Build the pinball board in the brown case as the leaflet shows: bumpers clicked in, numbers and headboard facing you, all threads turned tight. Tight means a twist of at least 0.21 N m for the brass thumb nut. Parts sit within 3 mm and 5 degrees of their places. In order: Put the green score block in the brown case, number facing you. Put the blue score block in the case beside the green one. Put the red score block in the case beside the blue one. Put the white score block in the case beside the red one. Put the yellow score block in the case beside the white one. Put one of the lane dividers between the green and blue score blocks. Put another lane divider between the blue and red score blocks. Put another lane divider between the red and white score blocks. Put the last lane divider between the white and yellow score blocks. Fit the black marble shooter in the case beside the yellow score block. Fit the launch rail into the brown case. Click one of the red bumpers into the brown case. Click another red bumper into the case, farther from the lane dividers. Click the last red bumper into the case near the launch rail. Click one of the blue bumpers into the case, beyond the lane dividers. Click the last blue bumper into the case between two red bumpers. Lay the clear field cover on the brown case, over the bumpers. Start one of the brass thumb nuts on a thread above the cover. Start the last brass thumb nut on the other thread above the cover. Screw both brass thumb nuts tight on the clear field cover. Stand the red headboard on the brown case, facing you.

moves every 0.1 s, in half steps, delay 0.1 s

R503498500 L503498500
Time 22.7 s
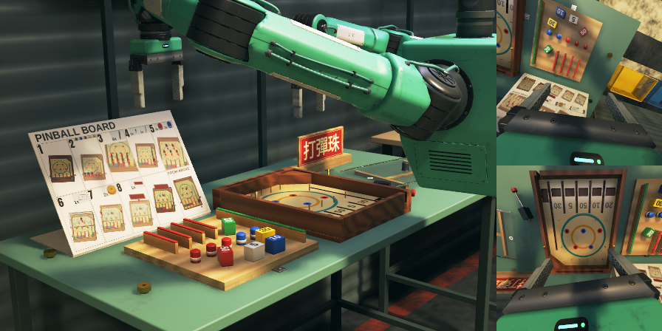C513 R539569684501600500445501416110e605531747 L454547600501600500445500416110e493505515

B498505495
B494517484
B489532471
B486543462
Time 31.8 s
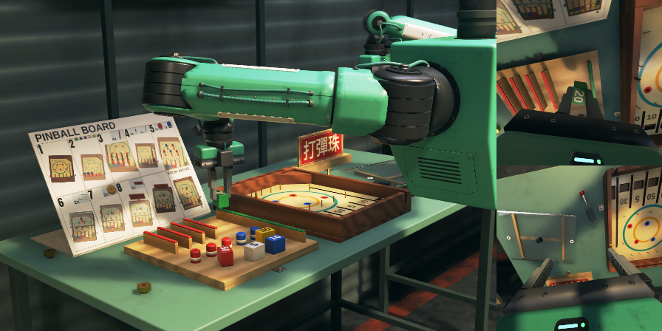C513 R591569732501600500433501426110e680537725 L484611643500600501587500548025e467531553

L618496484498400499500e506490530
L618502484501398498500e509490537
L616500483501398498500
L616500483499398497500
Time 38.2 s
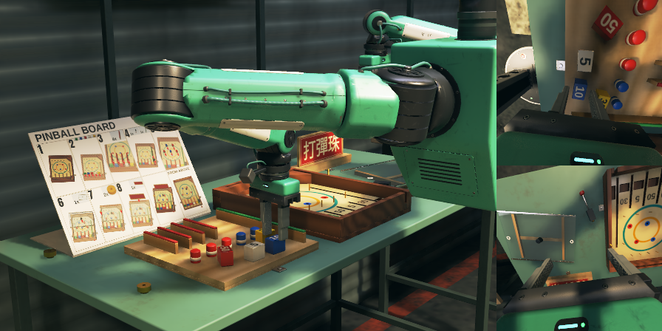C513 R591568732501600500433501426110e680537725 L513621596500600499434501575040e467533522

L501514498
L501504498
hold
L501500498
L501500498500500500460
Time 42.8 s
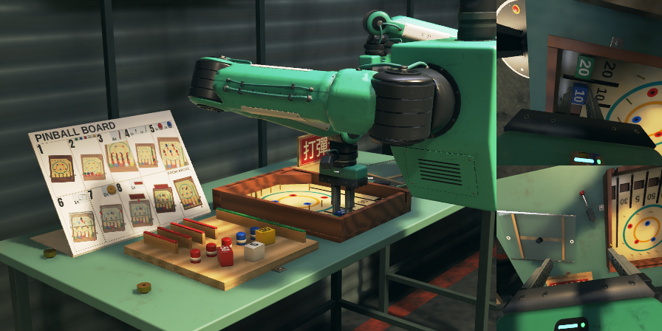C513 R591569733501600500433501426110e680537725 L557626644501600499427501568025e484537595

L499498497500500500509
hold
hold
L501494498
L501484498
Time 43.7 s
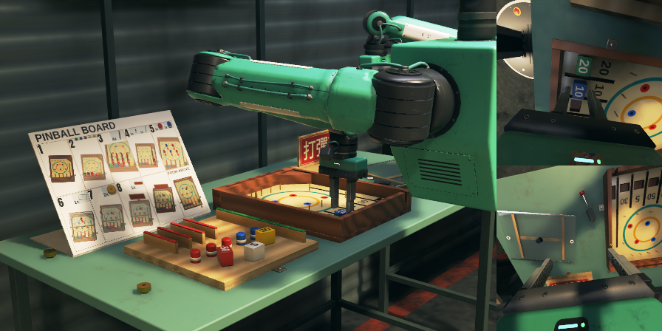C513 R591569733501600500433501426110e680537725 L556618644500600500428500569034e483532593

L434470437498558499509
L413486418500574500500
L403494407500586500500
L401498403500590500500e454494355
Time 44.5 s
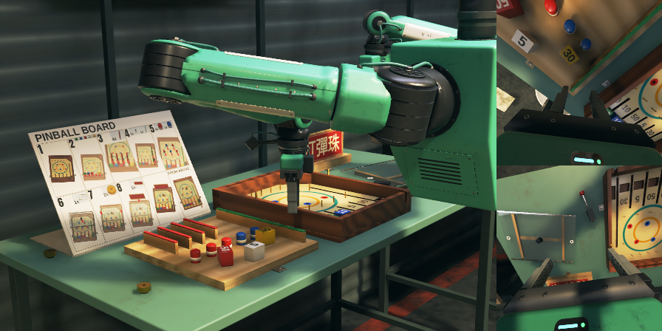C513 R591569732501600500433501426110e680537725 L522611613501600500524500597043e467525543

L399504407499590502500
L399512407500590500500e529520354
L406520414500584500500e534522372
L421526427499572502500e532526401
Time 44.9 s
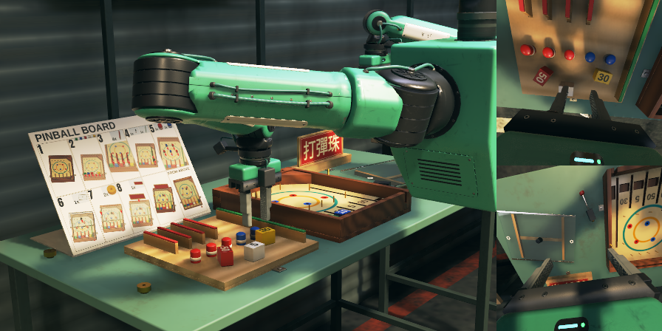C513 R591568732501600500433501426110e680537725 L500612593501600500578499562043e470529509

L444524446499552502500e524518439
L466514468499532502500e514510468
L484506487499514502500
L496502495
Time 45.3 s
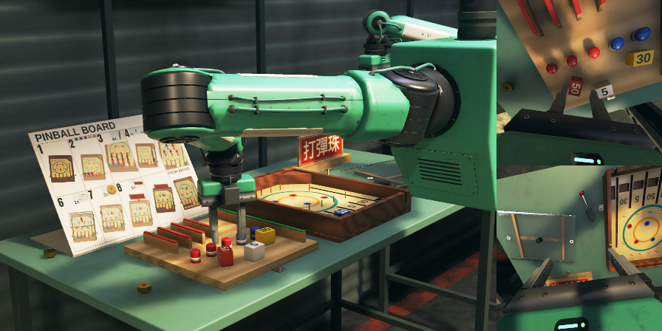C513 R590568732501600500433501426110e680537725 L487617581500600500596500527043e475532493

L501498498500502500500
L501498498
hold
hold
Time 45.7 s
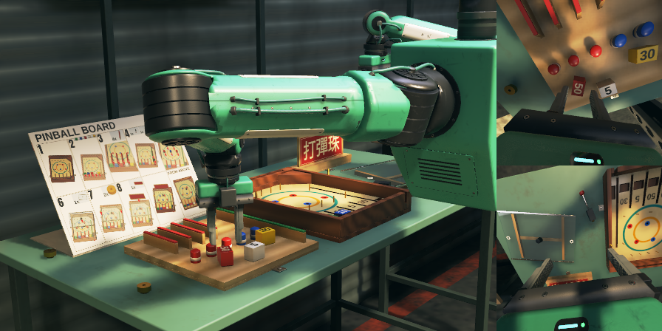C513 R590569732501600500433501426110e680537725 L487617581500600499597500525043e476533492

hold
hold
L502498501
hold
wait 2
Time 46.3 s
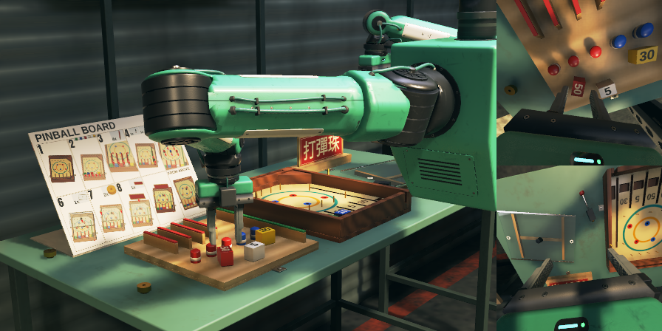C513 R591568732501600500433501426110e680537725 L487617581500600499597500525043e476533493

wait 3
L499506497
L498514496
L499526497
L501532498
L501526498e496518507
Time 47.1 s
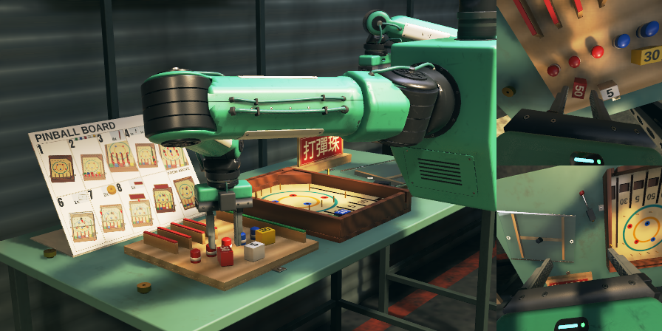C513 R591568732501600500433501426110e680537725 L486620581500600499597500525043e475534493

L501514498e498518499
hold
hold
hold
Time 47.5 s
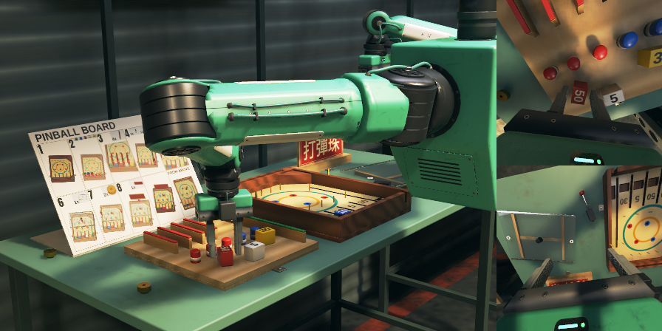C513 R590568732501600500433501426110e680537725 L486624581500600499597500525043e475537494

L501498498500498500460
L501498498500498500460
L501498498500500500460
L501498498500500500475
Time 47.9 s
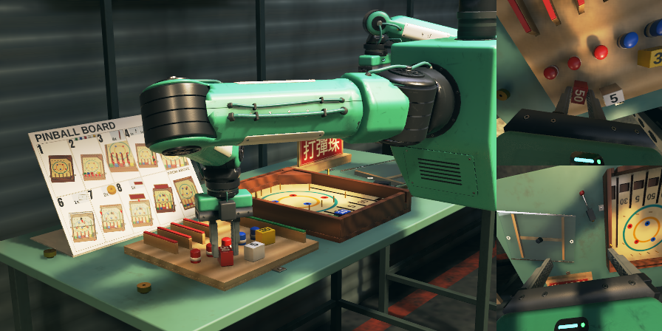C513 R591569732501600500433501426110e680537725 L486624580500600499597500526026e475537494

hold
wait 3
L503490499
L503480499
L504458501
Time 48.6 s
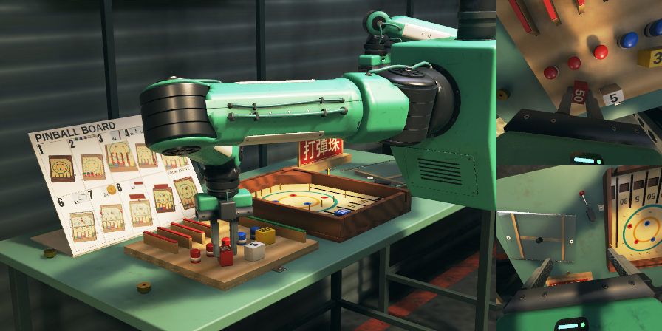C513 R590569732501600500433501426110e680537725 L486624580501600499597500526025e475537493

L507442504502496501500
L523438520500482500500
L542446538500466500500
L567466561499448502500e466470588
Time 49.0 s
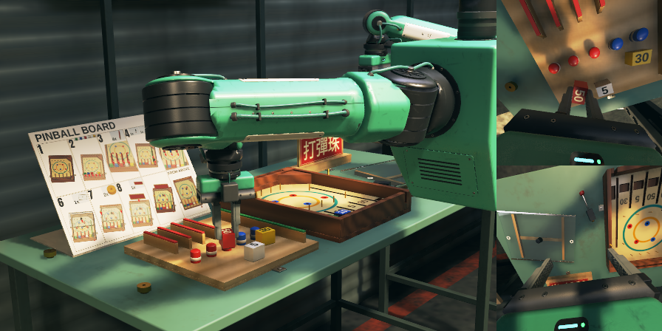C513 R591568732501600500433501426110e680537725 L488613582500600500595500531025e476534493

L587486579500434500500e461470625
L599496589500426500500
L601498593501422498500
L604498593501420498500
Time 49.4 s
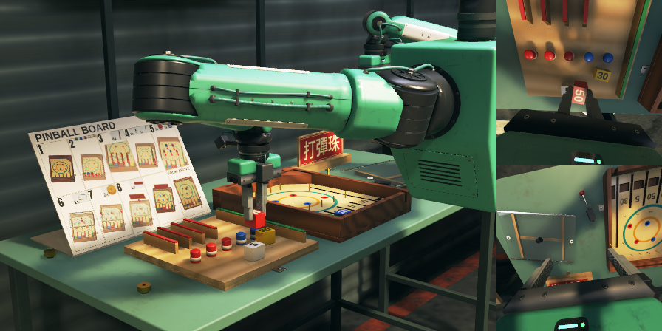C513 R590569732501600500433501426110e680537725 L505609598500600499573501569025e468528516

L602500592501418498500e498492666
L601500593500418500500e513494669
L602498596502420501500e525500662
L603500594503420499500e541506656
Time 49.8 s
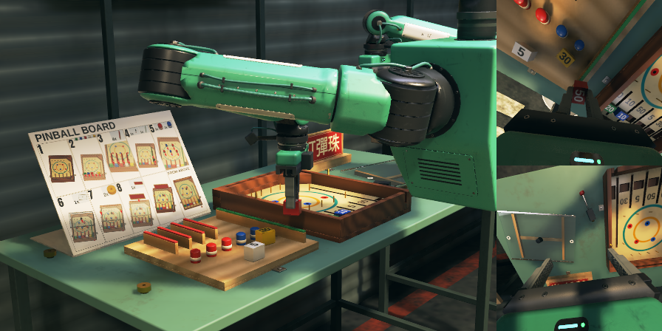C513 R591568732501600500433501426110e680537725 L526609618500600499523501597025e467527551

L601498593503418499500
L601498593503418499500
L598500591503422499500
L587506582501430498500e565510605
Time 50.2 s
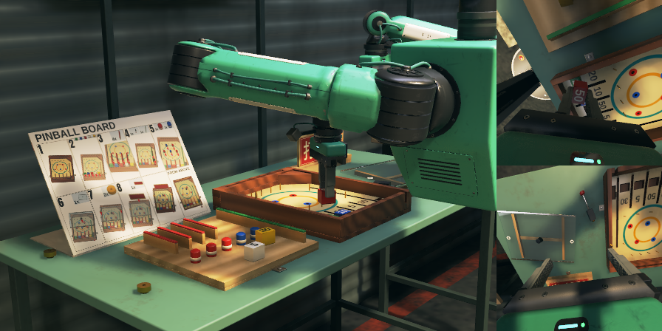C513 R591569733501600500433501426110e680537725 L549609638500600499465501594025e478528583

L575514568501440498500
L548536546503458499500
L525554524503476499500
L506550509
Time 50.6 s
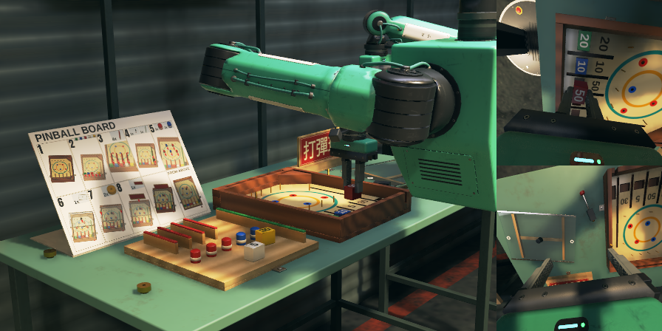C513 R591569733501600500433501426110e680537725 L565613653501600499430501571025e490531602

L500532500
L499514497500500500500
hold
hold
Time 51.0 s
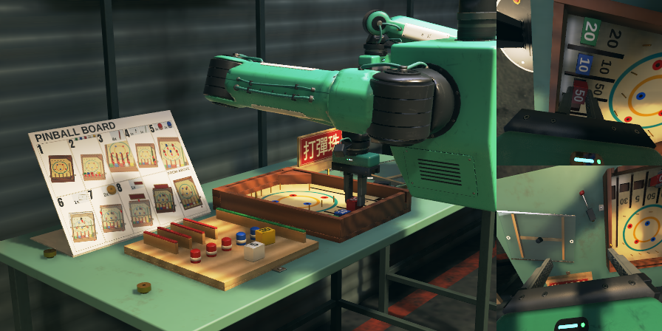C513 R591569732501600500433501426110e680537725 L566621654501600500427501568025e491537604

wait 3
L499498497
L498498496
hold
hold
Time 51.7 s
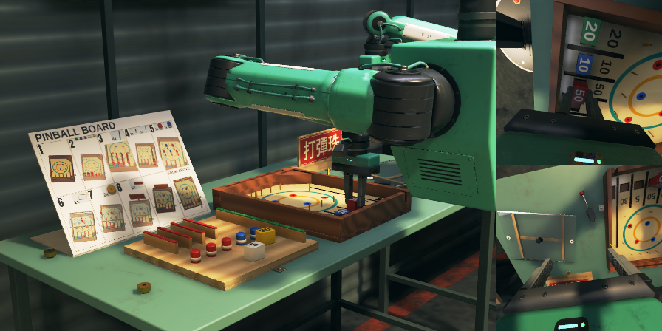C513 R591569733501600500433501426110e680537725 L566621654501600500427501568025e491537604

hold
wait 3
L502502497
L504506498
L504514498
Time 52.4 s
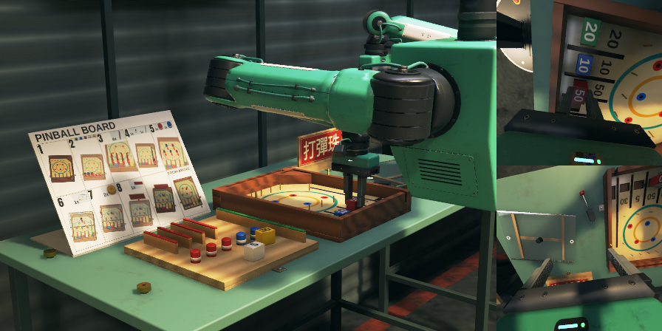C513 R591569733501600500433501426110e680537725 L566621654501600500427501568025e491537604

L501518498
L499516497
L499514497
hold
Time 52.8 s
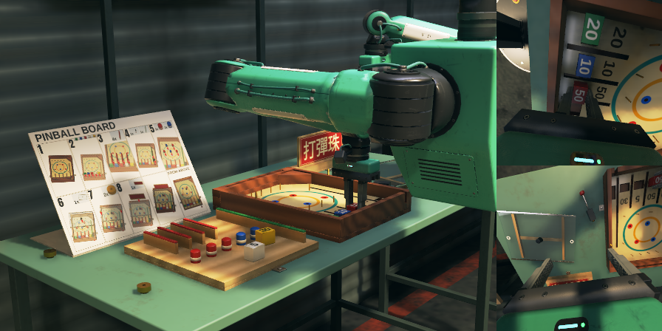C513 R591569733501600500433501426110e680537725 L566625654501600500427501568025e492539605

hold
hold
L501498498502498501510
L501498498502498501509
L499498497500500500500
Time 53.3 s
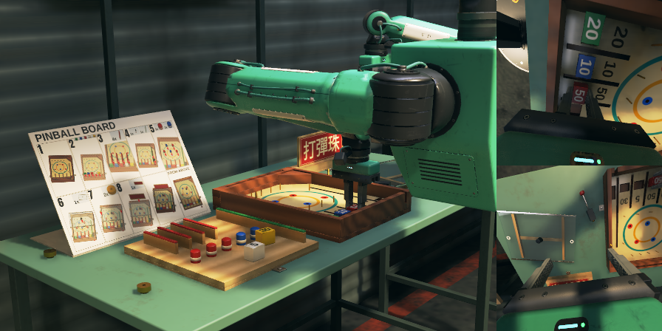C513 R591569733501600500433501426110e680537725 L566625654501600500426501568028e492540605

hold
L499496497
L501490498
L502478497
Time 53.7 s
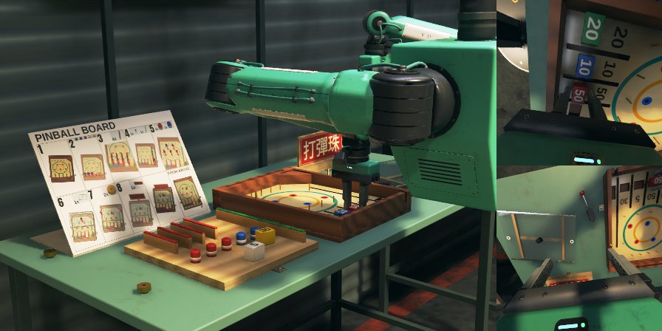C513 R591569733501600500433501426110e680537725 L566625654501600500426501568034e492540605

L499454494e498468496
Re497500501 L492438490
L477448473
L458472451500500500509e460480447
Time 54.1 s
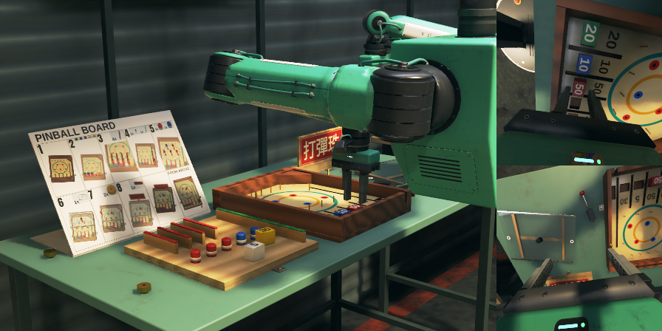C513 R591568733501600500433501426110e680536725 L565617654501600500426501568034e491534603

L435486428e444478422
L417496407e435486399
L406498395e432492378
L403500393e436496362
